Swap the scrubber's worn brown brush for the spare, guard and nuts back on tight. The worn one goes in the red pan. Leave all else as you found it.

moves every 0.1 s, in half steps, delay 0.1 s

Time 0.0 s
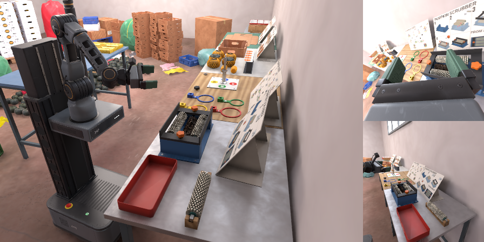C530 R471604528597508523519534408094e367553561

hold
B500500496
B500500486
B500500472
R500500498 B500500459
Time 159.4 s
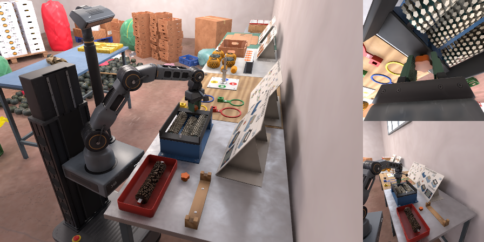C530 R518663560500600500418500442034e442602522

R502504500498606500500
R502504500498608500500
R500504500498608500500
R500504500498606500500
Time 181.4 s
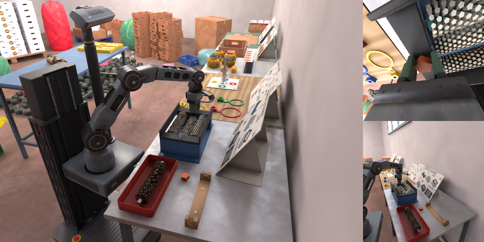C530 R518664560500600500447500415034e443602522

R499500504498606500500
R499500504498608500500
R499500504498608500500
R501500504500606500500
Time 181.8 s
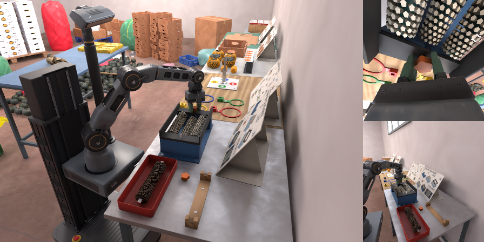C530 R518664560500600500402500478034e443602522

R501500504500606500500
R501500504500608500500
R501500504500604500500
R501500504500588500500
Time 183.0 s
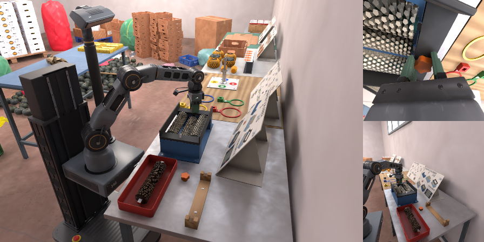C530 R518664560500600500484500599034e442602522

R500500500500500500500
hold
hold
hold
R500500500500500500516
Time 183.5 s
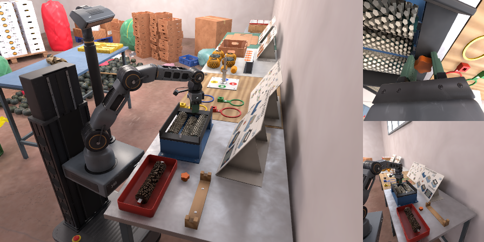C530 R518664560500600500484500599034e442602522

hold
hold
hold
hold
R500500500
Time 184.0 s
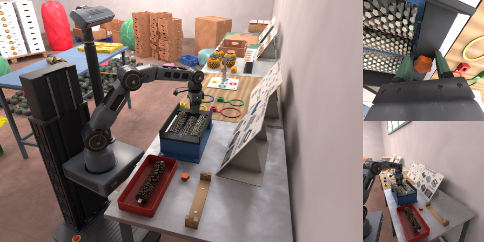C530 R518664560500600500484500599050e442602522

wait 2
R500480502500506500500
R500460502
R500440498
R500432490500498498506
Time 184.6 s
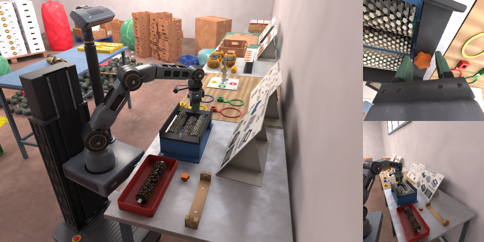C530 R518660560500600500486500599050e442602522

R497444468499492494500
R494464442496482491500
R491482416495474487500
R489492398496470482500
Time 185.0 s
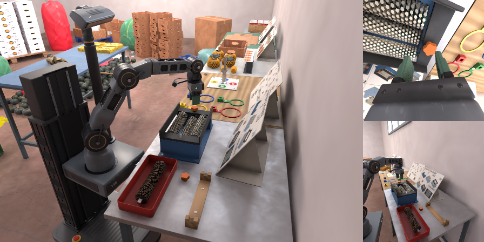C530 R517649553504600499480502598051e438598518

R488496390496468480500
R488498392496468480500
R488498392494468481500
R488496394494468483500
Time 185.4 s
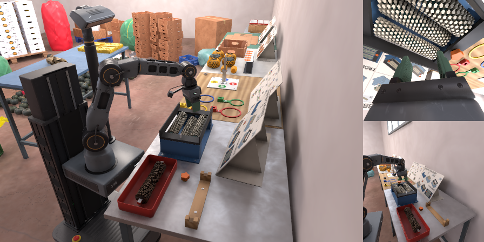C530 R515648531519598499458509590056e424590507

R488498394493468485500
R488500390492468489500
R485502389489470494500
R485502389487472499500
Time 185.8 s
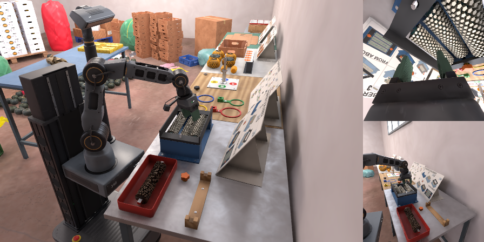C530 R512647507530596501439518577056e414587501

R485504389484474501500
R485506389482474504500
R485506389483474506500
R484510393483476508500
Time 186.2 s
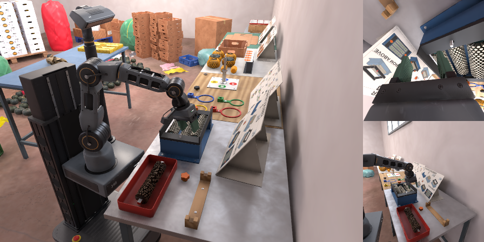C530 R509648483530595496425526560056e411587498

R486528401488474513500
R486546413493474518500
R489566435499478525500
R489580457504480530500
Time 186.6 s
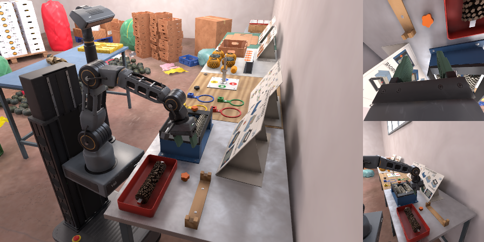C530 R506654461523597494412523542056e416588494

R492584469506482529500
R493576477507486523500
R495560487503492514500
R499546494502496508500
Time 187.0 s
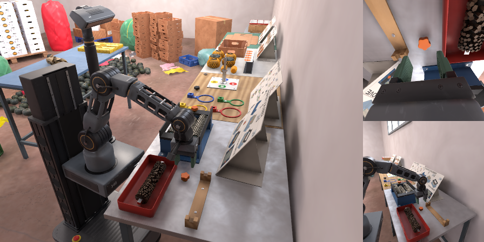C530 R503671453503600500405503530056e429593487

R500524500
R500506500
hold
hold
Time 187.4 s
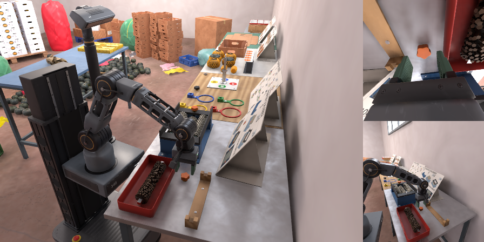C530 R503677453500600500404499528056e432594485

hold
R500514500500502500494
R500528500500504500490
R500540500500506500500
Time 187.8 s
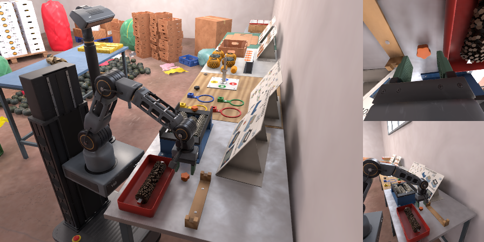C530 R503678453500600500404500529056e432594485

R500544500
R500538500
R500528500
R500514500
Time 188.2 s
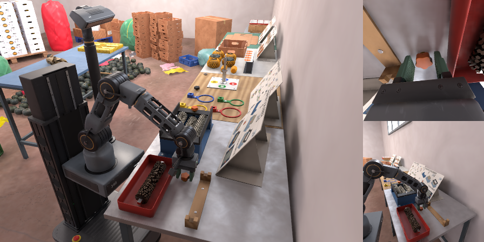C530 R503687453500600500405499532046e435596483

hold
hold
R500500500500500500460
R500500500500500500460
R500500500500500500460
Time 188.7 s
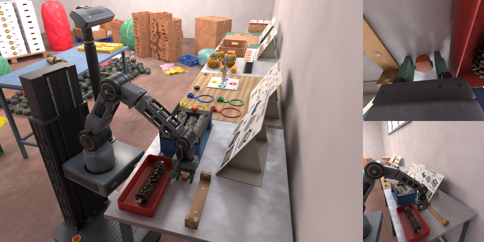C530 R503689453500600500405500531046e436597483

R500500500500500500460
R500500500500500500466
hold
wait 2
R500482500
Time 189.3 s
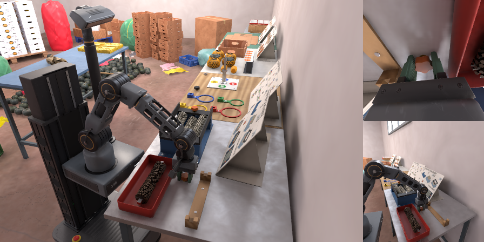C530 R503689453500600500405500531034e436597483

R500460500
R498434502498498498500
R499420504497492496500
R500422510494482493500
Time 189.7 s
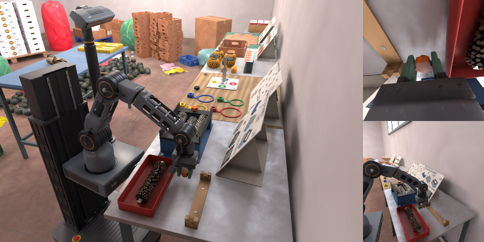C530 R503681453500600500405500531034e432595485

R501432516494474489500
R502440518491470486500
R500442520491470486500
R500444520491468486500
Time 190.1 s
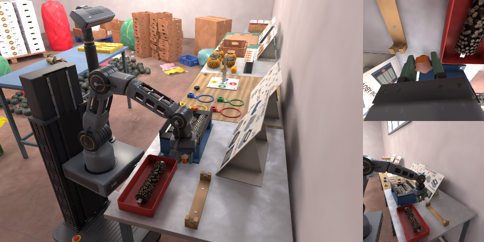C530 R503665456509600495401509514034e424590490

R500444520491468486500
R501448522491468488500
R499454527492466491500
R499468533493464497500
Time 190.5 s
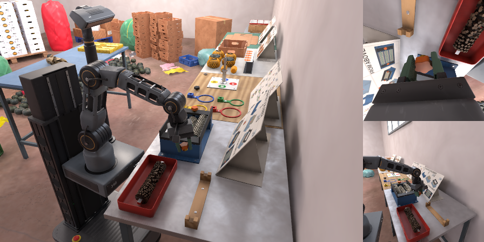C530 R503653460521598492403520489034e415588494

R498480539496464501500
R496492542499466506500
R492498542500466510500
R495500544498464511500
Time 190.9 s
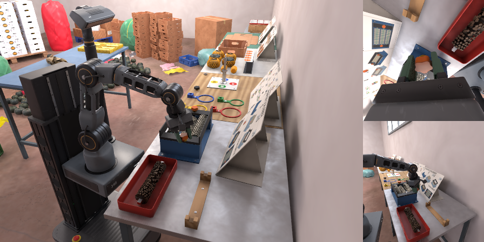C530 R503648469522597494409518463034e411587496

R495502544498464511500
R493502544500466510500
R492502542500466510500
R492500542500466510500
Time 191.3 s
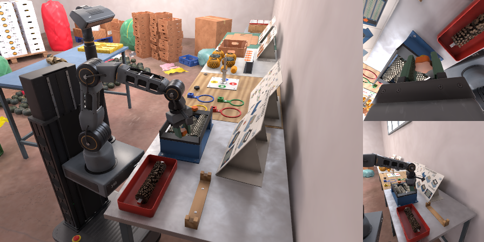C530 R501649478515599498421511440034e411587497

R494500542500466510500
R494500542498464511500
R494502542498464511500
R494502540500468510500
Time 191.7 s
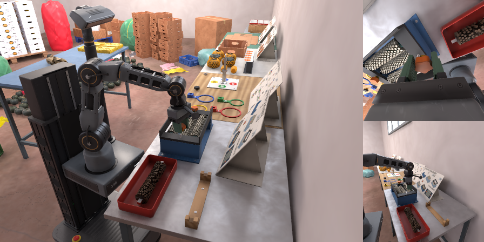C530 R500649488508600500439505421034e412587498

R493506536500472510500
R495522527500478508500
R498538519501486504500
R500542508500494502500
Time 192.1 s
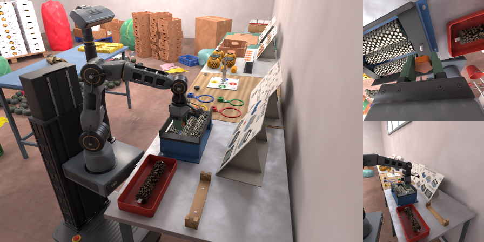C530 R499651495501600500457500410034e414587499

R498534502500498500500
R500522500
hold
hold
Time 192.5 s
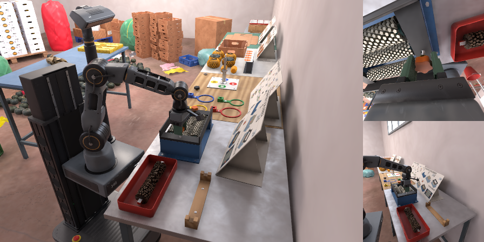C530 R499658497500600500460500408034e416588499

hold
R500500500
R500504498
R500508498
R500510498
R500508500
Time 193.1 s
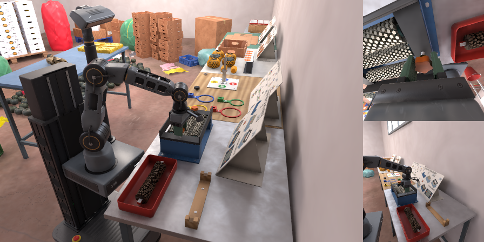C530 R499659496500600500460500408034e416588499

R500510500
R498512500
R500512500
R500510500
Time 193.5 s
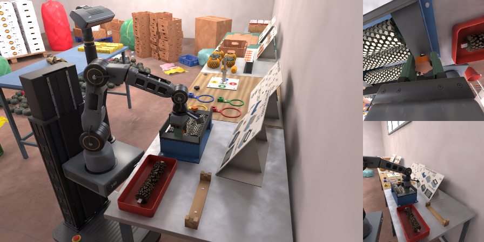C530 R499662496500600500460500408034e417588499

R500510500
R500508500
R498504500
hold
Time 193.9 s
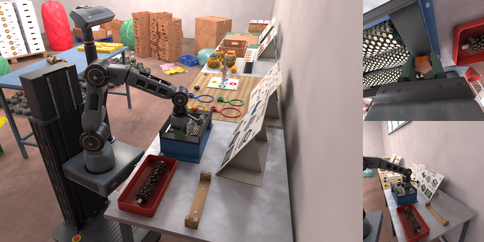C530 R499663496500600500460500408034e417588499

hold
R498504500500544500500
R500504500500590500500
R500504500500608500500
R500504500500610500500
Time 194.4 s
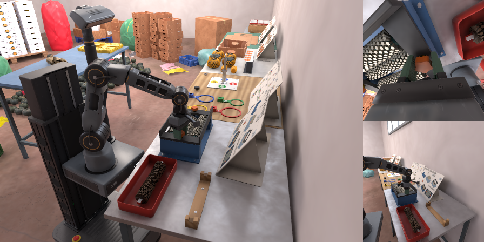C530 R499663496500600500433500426034e418588499

R500504500500608500500
R500504500498608500500
R500504500498610500500
R498504500500610500500
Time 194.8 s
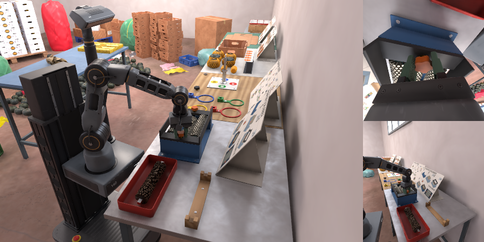C530 R499663496500600500400500497034e418588499

R498504500500610500500
R498504500498608502500
R498504500500610502500
R498504500500610500500
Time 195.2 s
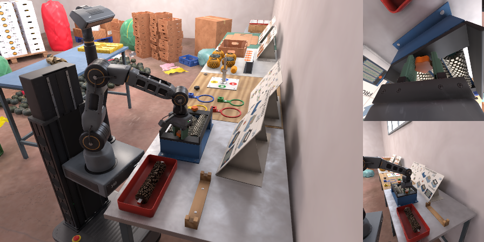C530 R499664496500600500429500571034e418588499

R498504500498608502500
R498504500500608502500
R498504500500608500500
R498504500498610502500
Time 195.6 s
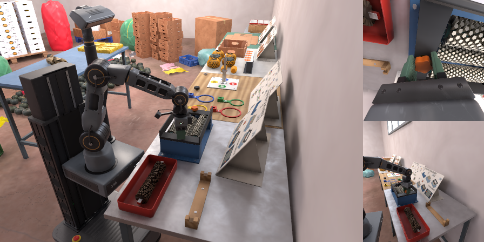C530 R499664496501600500502500600034e418588499

R498504500500610502500
R498504500500610500500
R498504500498610500500
R498504502500610502500
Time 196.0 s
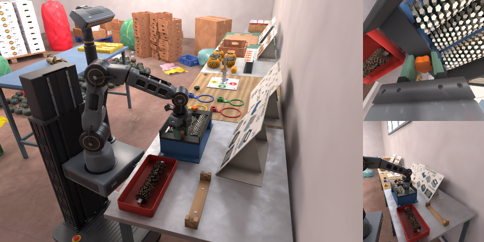C530 R499664496501600500574499567034e417588499

R498504502500608502500
R498504502498608502500
R498504502500608502500
R498504502500610502500
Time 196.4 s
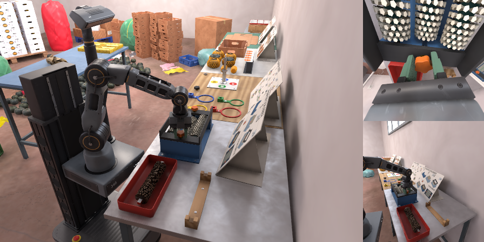C530 R499664496501600500600499492034e418588499

R498504502500610502500
R498504502500610502500
R500504502500608502500
R500504502500602502510
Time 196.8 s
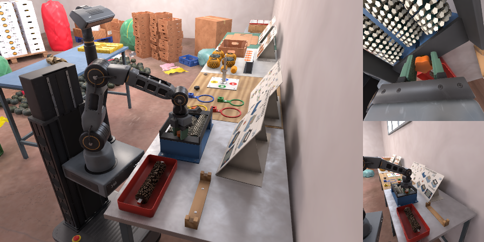C530 R499664496501600500563500422034e417588499

R500502502500564502509
R500502502500524502500
hold
R500500500500494500500
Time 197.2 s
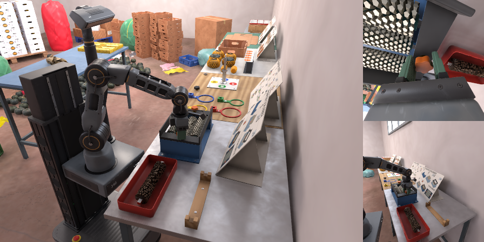C530 R499664496500600500519500402043e418588499

R500498498500458500500
R500498500500418500500
R500500500500400500500
R498500500502398500500
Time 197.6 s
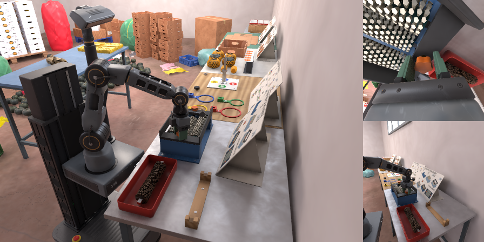C530 R499664496500600500549500413043e418588499

R500500500502396500500
R500500500500398500500
R500500500500398500500
R500500500500398500500
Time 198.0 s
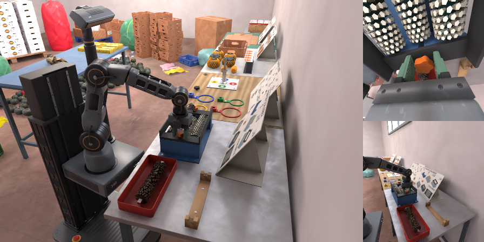C530 R499664497500600500596500471043e418588499

R500500498500396500500
R500500500500398500500
R500500500500398500500
R500500500500398502500
